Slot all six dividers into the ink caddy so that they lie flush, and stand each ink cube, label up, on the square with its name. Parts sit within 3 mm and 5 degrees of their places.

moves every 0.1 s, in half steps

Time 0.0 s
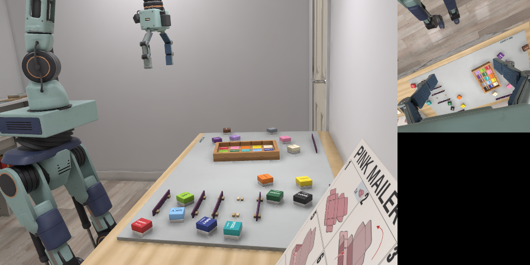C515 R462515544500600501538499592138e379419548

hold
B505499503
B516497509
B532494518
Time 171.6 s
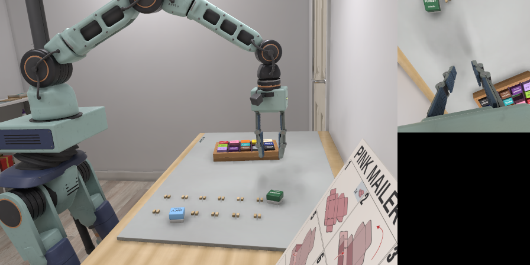C515 R544579489501600503406499535044e466466487

R479500379498516502500
R481502379496516502500
R481506383496514502500e494508460
R483512391498512500500
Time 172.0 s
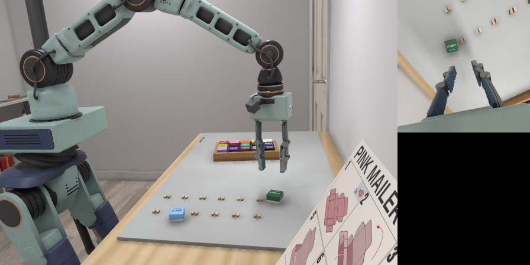C515 R539579459500600501412499547044e464467476

R486520409498512500500
R491526438498508500500
R495522468498504500500
R499510488
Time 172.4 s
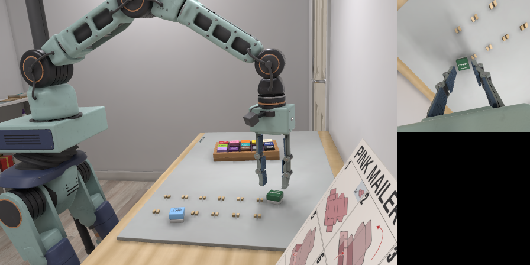C515 R537584448500600501414500551044e464471470

hold
hold
hold
hold
R502512500
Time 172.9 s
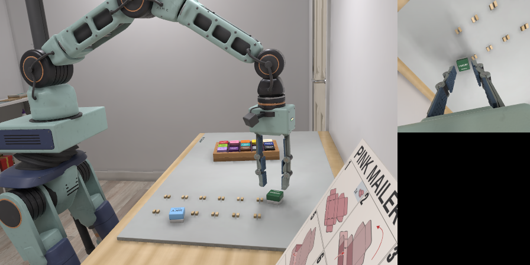C515 R537584447500600500414500552044e464471470

R502524500498502502500
R502526502
R502518502
R500512500
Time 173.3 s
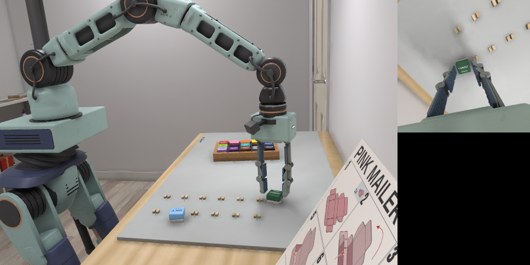C515 R537589448499600499415500552044e466474470

R500506500500500500482
hold
hold
R500500500
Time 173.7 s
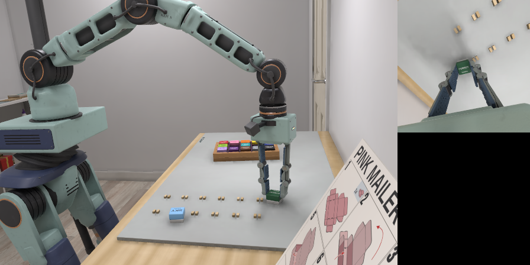C515 R537590448499600499415500552033e466475470

R500498500
R500486502500500500492
R500470506500504500500
R497454528500522500500
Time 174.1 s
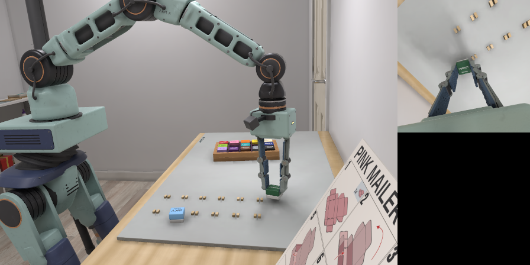C515 R537585449499600499417500555033e465473470

R492450556500542500500
R486456583500564500500
R484470603500582500500
R483484613500588500500
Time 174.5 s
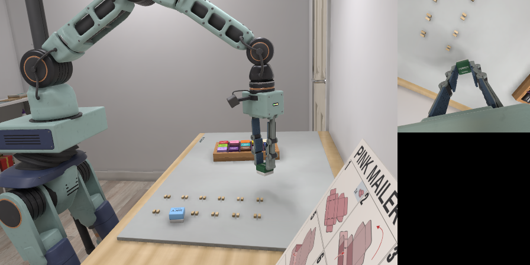C515 R534577465500600500448500586033e462461483

R483494615500590500500
R481500617500592500500
R481500615500590500500
R483500615500590500500
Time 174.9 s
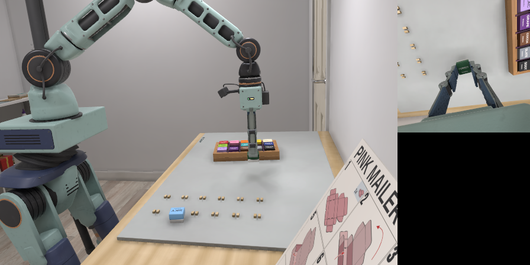C515 R530576494500600499522501597033e460456502

R481500617500592500500
R481502615500590500500
R481500615500590500500e476504591
R481500617500592498500
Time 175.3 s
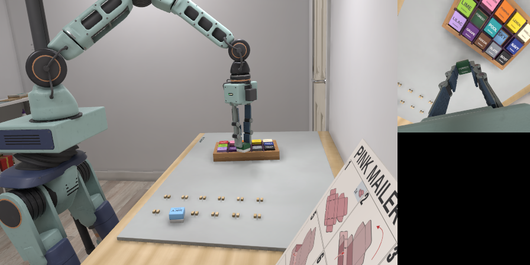C515 R526576519499600499579501561033e456455522

R483500613500590498500
R483504609500588498500
R484506601500580500500
R487508581500564500500
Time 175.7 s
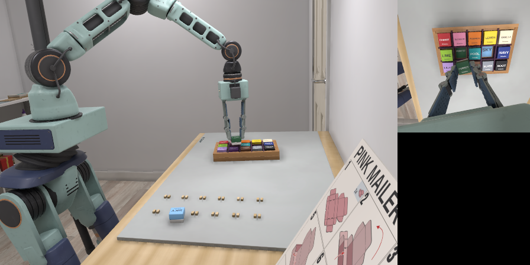C515 R522577543499600499600501503033e450459539

R492512554502544498500
R497508526502522498500
hold
hold
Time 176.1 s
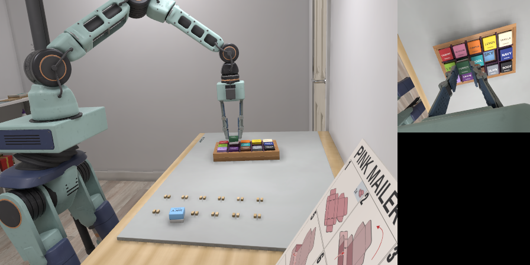C515 R521579548500600500599500488033e448461544

hold
R500508496502502500500
R500516496504502500500
R500520496504502500500
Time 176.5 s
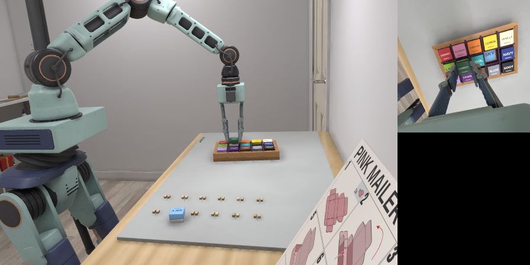C515 R521581547500600502599500487033e449461543

R500518498
R500516500
R500512502
R500508500
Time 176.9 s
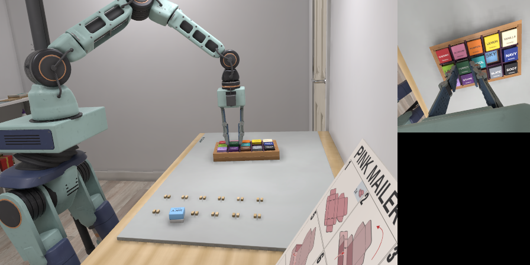C515 R521584547500600502599501486033e451463543

R500506500
hold
hold
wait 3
R500500500500500500510
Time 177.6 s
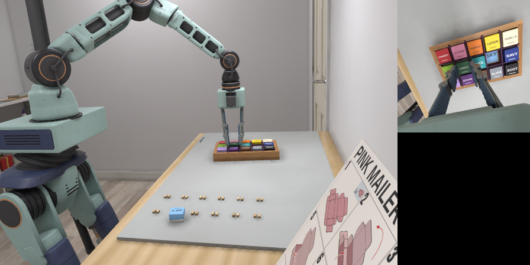C515 R521585547500600502599500486033e451463543

R500500500500500500508
hold
hold
R500496500
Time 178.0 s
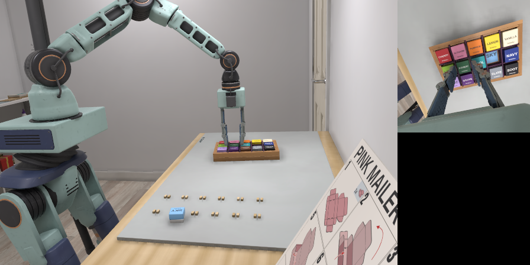C515 R521585547500600502599500486041e451463543

R500488500
R498480492500500500503
R491478478
R482480457
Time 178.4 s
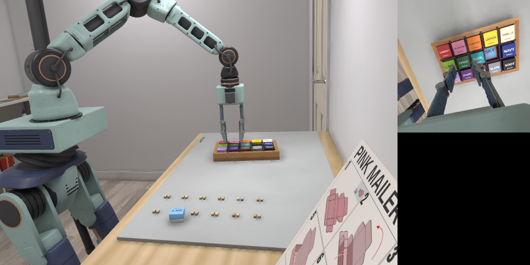C515 R520580544500600502599500486044e449460542

R473484433498498500500
R466490414
R460496398
R457498390500498502500e498466456
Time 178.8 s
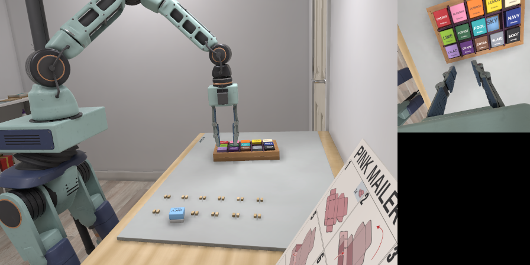C515 R513579527501600501599500487044e447452534

R455500388
R455500390498498502500
R453500386
R455498388498498500500
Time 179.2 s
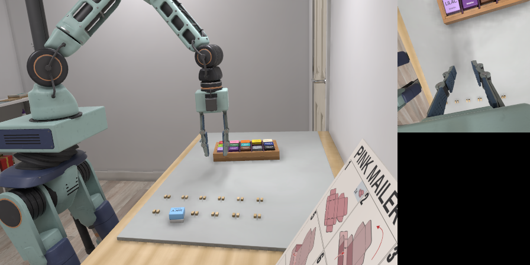C515 R502579499500600501599500489044e447445522

R455500388
R457500390498498502500
R457500388
R455500390
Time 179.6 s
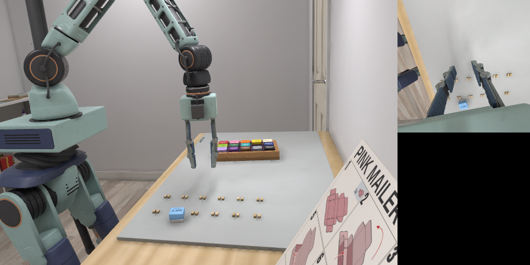C515 R494579478500600501600500490044e447441508

R455500388500498500500
R455500390
R455500388498498500500
R457504392
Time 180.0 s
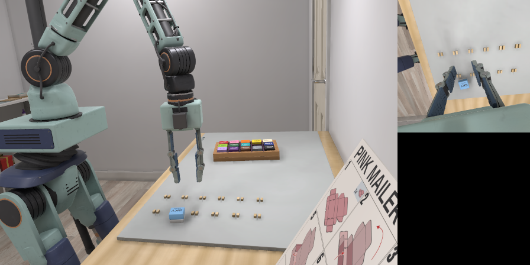C515 R483579450501600500600499492044e447440493

R458512396498498502500e506516444
R464520414
R477524441
R487522467
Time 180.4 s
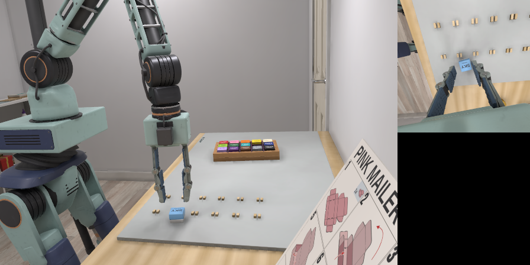C515 R476583434500600500600500492044e448444481

R497510488
R498502498
hold
hold
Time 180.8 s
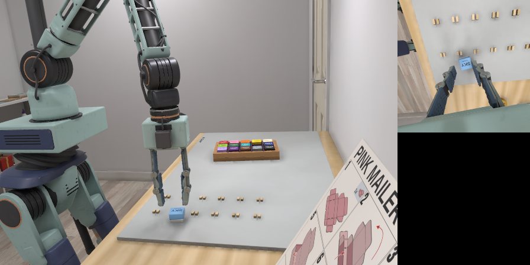C515 R476584433500600500600500492044e449445479

R504508500
R508514500500500498500
R508518500
R504520500
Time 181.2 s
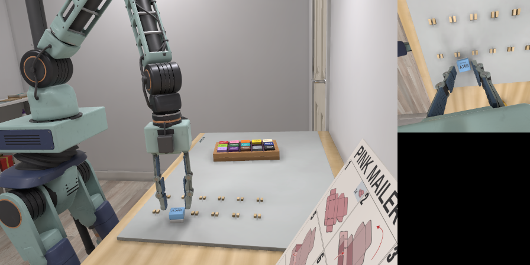C515 R477587433501600500600499492044e450447478

R500518500
R500512500
R500508500
R500506500500502500482
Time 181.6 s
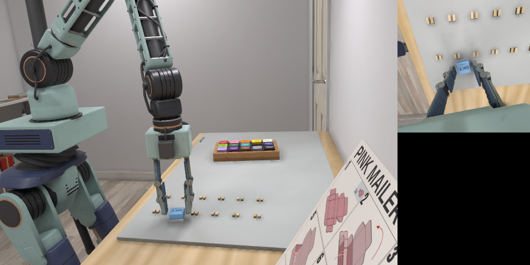C515 R477590433501600500600499492044e451448477

R500504500
hold
hold
hold
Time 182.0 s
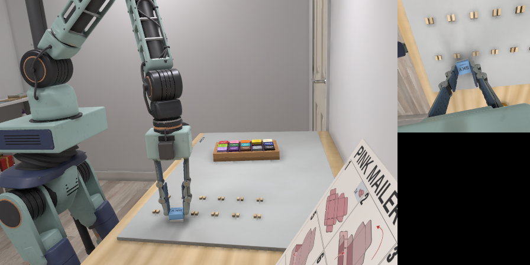C515 R477590433500600500600500492033e451449477

R500500500500500500492
R500498500
R500486500
R502472504500496500500
R513458523500482500500
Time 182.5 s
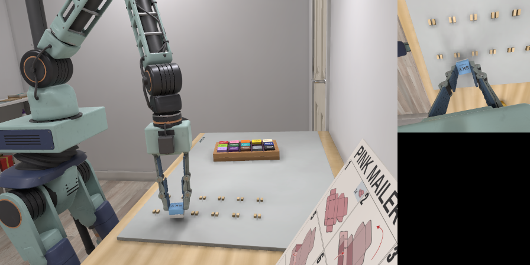C515 R477586434501600500600499495033e450447478

R526450543500466500500
R541456570500446500500
R552466588500428502500
R560482601500420502500
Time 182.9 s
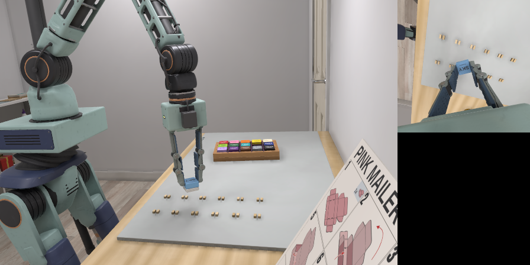C515 R487577450500600500592500539033e445440487

R562494605500420500500
R563500607500416500500
R563500607500416500500
R562500605500418500500
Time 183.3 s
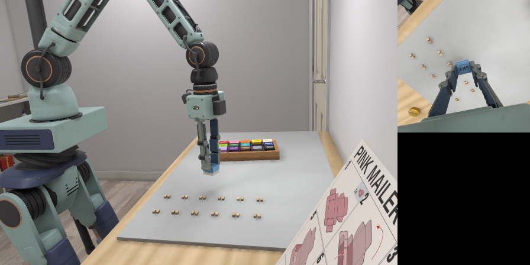C515 R500577473500600499551501586033e447441495

R562500605502418500500
R560502605502418500500
R562502605500416500500
R560500605500418500500e525524531
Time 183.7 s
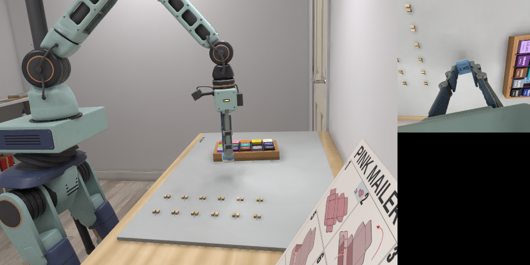C515 R514577496500600499489501599033e451445501

R562500605502418498500e525528529
R562500605502418498500e527534525
R560500603500418500500e531540523
R560500605500418500500
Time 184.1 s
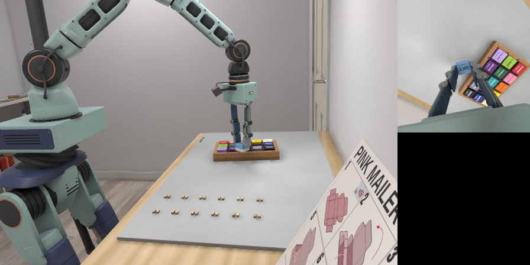C515 R527577520500600499432500573033e458453507

R560502603500420500500
R558504597500424498500
R554506590502428498500
R539510570502444500500
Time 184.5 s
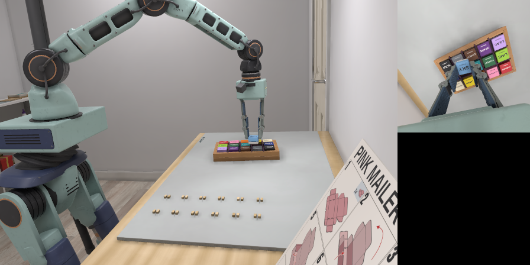C515 R539578540499600499403500525033e465466514

R526512545502464500500
R515506525502482498500
R504502506500494498500
R500498500
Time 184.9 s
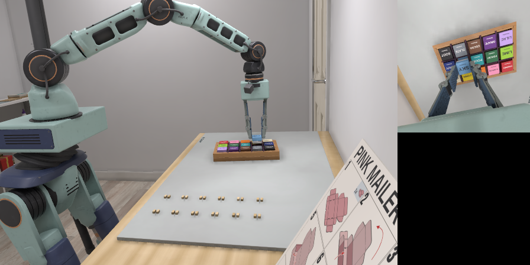C515 R541579545500600500401500513033e468472516

hold
hold
hold
R500508498
R500514498502502502500
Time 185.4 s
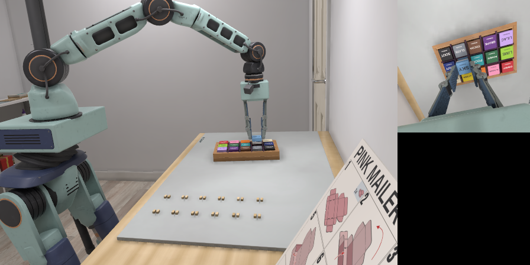C515 R541580545500600500401500513033e468472516

R502518498
R500518498
R498518500
R500512500
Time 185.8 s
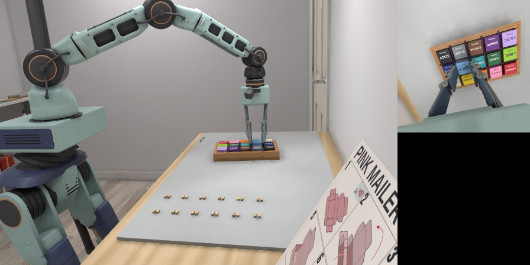C515 R541584544499600500401499514033e469475516

R500508502
R500506502
hold
hold
hold
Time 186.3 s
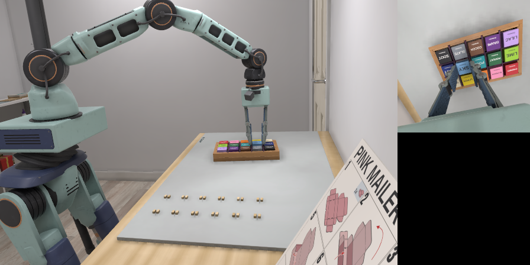C515 R542585545499600500401499514033e469475516

R500500498500500500510
R500500498500500500508
R500500500
hold
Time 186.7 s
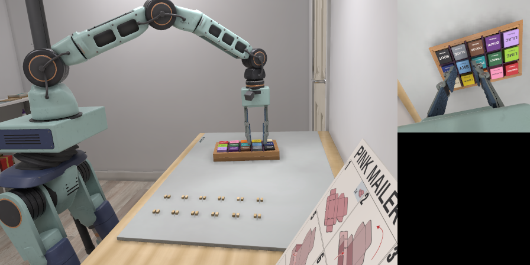C515 R542585544499600500401499514041e469475516

R500496500500500500503
R500486500
R500474500500500500540
R500460500500500500540
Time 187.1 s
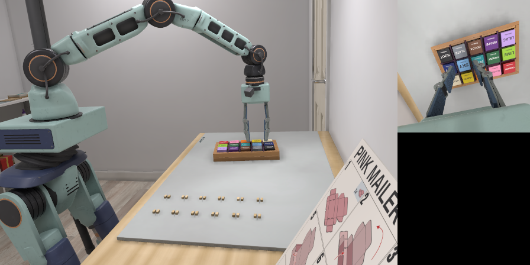C515 R542581544499600500401499514055e468474515

R498440502500500500540
R496418506500500500540
R487406517500500500540
R473410533500500500540
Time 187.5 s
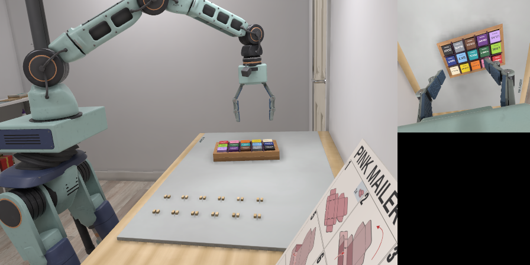C515 R540565546500600501401500514103e464465515

R464436541498500500527
R462472540
R473496531
hold
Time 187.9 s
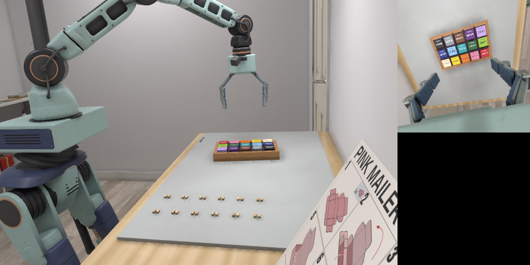C515 R533557555500600499401500514130e459457518

R498500502
hold
hold
hold
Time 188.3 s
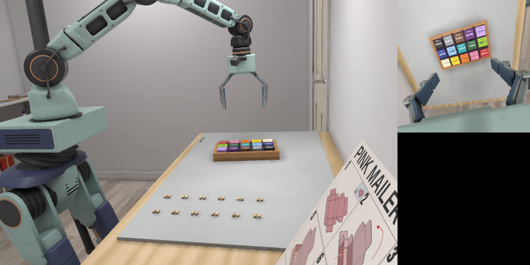C515 R533557555500600500401500514130e459457519

hold
hold
hold
hold
